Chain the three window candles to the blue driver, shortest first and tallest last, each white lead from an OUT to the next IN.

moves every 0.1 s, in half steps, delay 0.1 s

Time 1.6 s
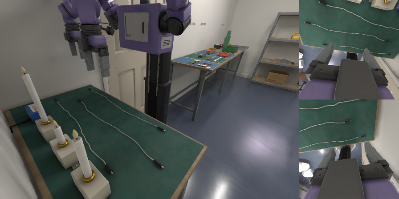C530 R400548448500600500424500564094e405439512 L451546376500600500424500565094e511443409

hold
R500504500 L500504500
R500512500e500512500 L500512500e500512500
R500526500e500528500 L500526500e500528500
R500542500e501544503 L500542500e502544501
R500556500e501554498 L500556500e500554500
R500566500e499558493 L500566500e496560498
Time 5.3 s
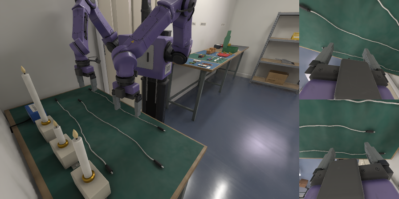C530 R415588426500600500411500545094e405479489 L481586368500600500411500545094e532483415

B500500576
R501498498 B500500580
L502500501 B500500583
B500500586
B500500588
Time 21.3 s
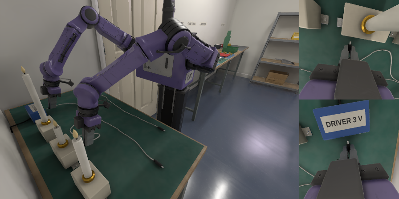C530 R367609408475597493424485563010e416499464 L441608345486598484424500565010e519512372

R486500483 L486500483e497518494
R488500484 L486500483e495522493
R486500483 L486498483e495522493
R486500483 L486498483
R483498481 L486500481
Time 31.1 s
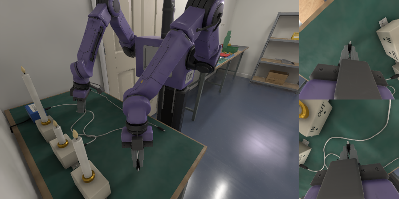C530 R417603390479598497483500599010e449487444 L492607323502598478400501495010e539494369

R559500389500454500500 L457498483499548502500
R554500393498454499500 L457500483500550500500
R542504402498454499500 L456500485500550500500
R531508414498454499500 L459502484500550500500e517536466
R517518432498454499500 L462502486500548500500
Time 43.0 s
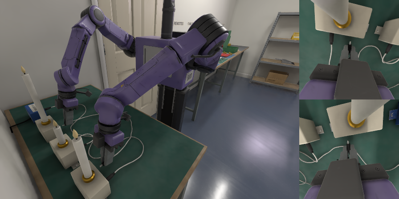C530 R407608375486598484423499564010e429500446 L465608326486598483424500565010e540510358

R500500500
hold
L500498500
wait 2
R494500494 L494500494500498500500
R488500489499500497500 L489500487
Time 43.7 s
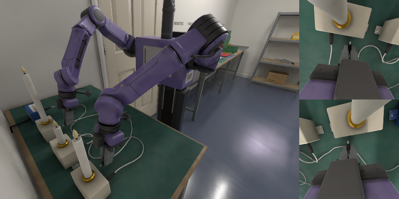C530 R407608375486598484423499564010e429500446 L465608326486598484424500565010e540510358

R485500485 L486500483
R485500485 L486500483
R488500484 L485500485
R486498483 L486498483
R486498483 L486500483
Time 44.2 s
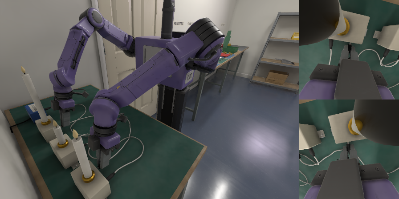C530 R404609372487598483423501564010e427503445 L462608323486598483423500564010e538512357

R483500481 L483500481
R480500478 L482500479
R480500475 L480500475
R480500475 L480500478
R485500482
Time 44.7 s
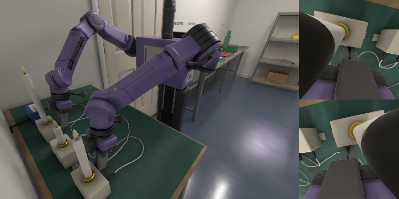C530 R403608370488598485423500564010e426506444 L461608321487598485423500564010e535516357

R490500490 L490500490
R497500496 L497500496
R500500500 L500500500e514484499
R501500503 L501500503e512488500
L501498503e508496498
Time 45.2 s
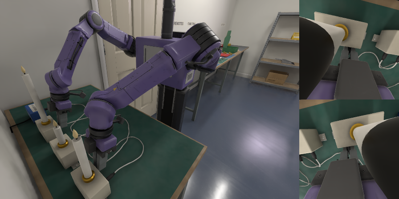C530 R403608370487598484423501564010e426505444 L461608321487598484423500564010e536515357

hold
hold
hold
hold
R501500503
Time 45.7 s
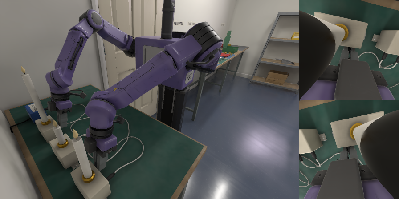C530 R403608370487598483423501564010e426504444 L461608321486598483423500564010e537514357

R502498505
hold
hold
hold
R502498505502500501518 L501498503500500500518
hold
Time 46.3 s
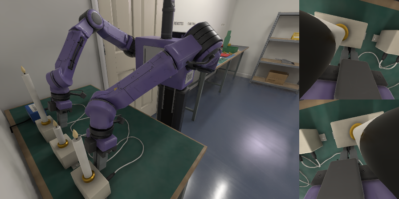C530 R403609370487598483423501564015e427504444 L461608321486598483423500564010e537514357

hold
hold
R502494501 L504494502
R506478506 L506478506
R515456518 L515456518
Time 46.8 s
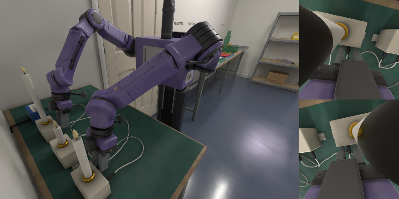C530 R403608371486598484423500564028e427503444 L461608321486598484423500564028e537514357

R527436533e511446543 L528436532
R541426550 L544426549
R556424565 L554424564
R562430571 L559428571e567422528
R559440571 L557438570e564432529
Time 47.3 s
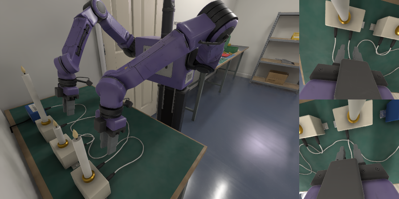C530 R410594379486598483423500564028e430492453 L468594330486598483423500564028e545502360

R548452558 L550452558e554450525
R534468542 L536470543e538466519
R520482525 L520482525
hold
L503498504
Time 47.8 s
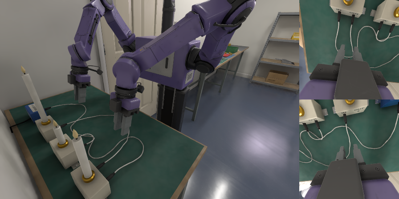C530 R419586389486598483423500564028e436481464 L477586340486598483423500564028e555491365

L500500500500500500500
hold
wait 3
R499500497
hold
hold
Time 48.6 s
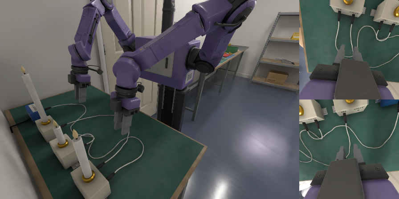C530 R419586390486598484423500564028e436481464 L477586340486598483423500564028e556491365

hold
hold
hold
hold
hold
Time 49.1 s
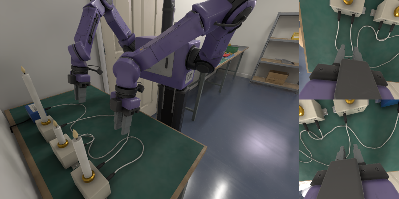C530 R419586389486598484423500564028e436481464 L477586340486598483423500564028e556491365

hold
hold
hold
hold
hold
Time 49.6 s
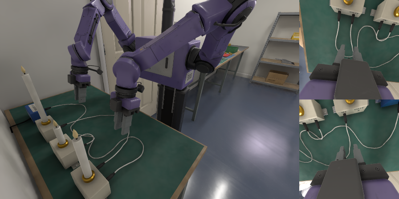C530 R419586389486598484423500564028e436481464 L477586340486598483423500564028e556491365

done
